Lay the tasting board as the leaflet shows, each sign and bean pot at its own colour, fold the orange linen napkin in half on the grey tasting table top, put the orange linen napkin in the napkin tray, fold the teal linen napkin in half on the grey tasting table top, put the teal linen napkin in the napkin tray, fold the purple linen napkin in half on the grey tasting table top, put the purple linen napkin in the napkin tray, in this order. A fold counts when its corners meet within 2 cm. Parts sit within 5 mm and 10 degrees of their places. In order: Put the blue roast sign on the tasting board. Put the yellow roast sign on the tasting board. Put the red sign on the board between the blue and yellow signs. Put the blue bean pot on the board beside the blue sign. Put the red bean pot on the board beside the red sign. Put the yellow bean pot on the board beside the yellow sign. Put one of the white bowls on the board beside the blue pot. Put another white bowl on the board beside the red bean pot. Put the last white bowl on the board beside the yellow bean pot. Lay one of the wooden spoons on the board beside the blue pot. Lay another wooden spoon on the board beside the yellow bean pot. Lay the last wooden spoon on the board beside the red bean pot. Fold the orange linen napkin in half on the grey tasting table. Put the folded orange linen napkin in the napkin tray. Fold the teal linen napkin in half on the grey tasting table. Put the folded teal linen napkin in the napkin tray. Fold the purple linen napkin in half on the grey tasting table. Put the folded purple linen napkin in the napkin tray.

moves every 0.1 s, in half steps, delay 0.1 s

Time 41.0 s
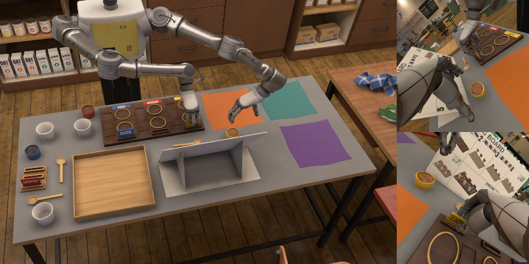C547 R505832579501600495524495403017t516534634i526567635m507567635r489543571e415761590 L561812567500600500597500524104t509510633i525388635m506387635r489387631e548777645

R497478502
R496462501
R494450499
R485438496
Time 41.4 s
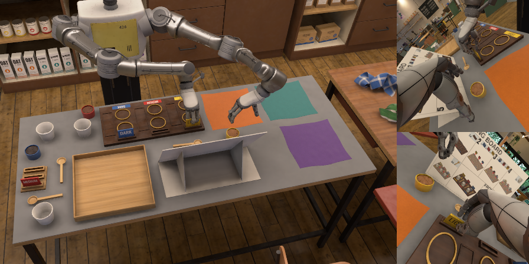C547 R505828579501600495524495403017t516534634i526567635m507567635r489543571e414758590 L561812567500600500597500524104t509510633i525388635m506387635r489387631e548777645

R471438491
R440456480
R413480470
R401494464e413496447
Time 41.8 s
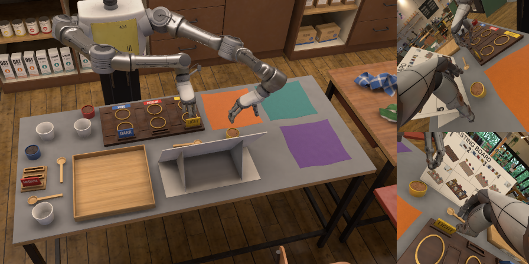C547 R499817576502600494524494403017t516534634i526567635m507567635r489543571e407750586 L561812567500600500597500524104t509510633i525388635m506387635r489387631e548777645

R398498463501502502500
R398498463
R398498463
R398498463
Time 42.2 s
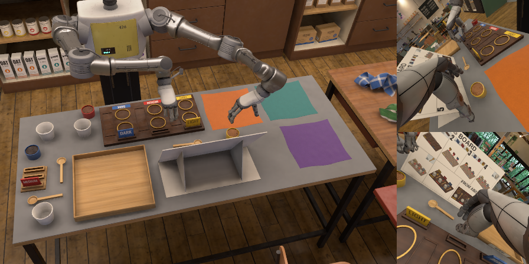C547 R481816569502600494523494403017t516534634i526567635m507567635r489543571e388748575 L561812567500600500597500524104t509510633i525388635m506387635r489387631e548777645

R398498463
R398498463
R398498463501502502500
R398498463
